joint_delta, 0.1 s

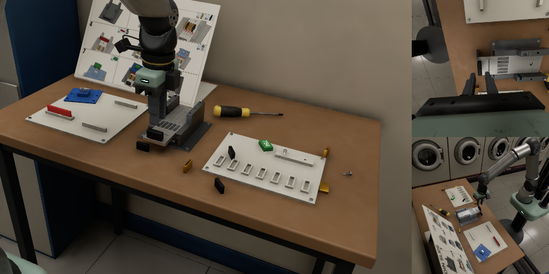R joints 2 22 -4 108 2 50 81, 517 -48 99, 1 0 -100, 100 3 1, 21. Torso joints 478. Camera -150 -404 513, 80 29 -52, 38 -92 7

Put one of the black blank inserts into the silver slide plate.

R551520511458497524377525
